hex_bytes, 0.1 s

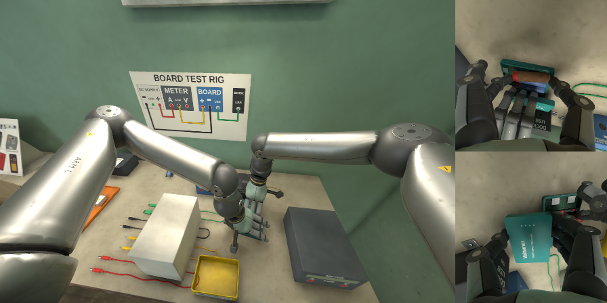R 103 563 362, -6 99 -16, -29 -17 -94, 64, tips 0 -44 145, 23 38 146, 0 38 146, -23 38 146. L 63 557 285, 26 94 20, -93 20 30, 60, tips 0 40 145, 23 -78 145, 0 -38 146, -23 -78 145. Base. Camera 593, 0 59 81, 100 0 0

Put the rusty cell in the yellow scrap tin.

8008008008008008009C88008008008008008008008008008008008007FD7DF7F37DA80280DA50800800800800800800800800800800800800800800800
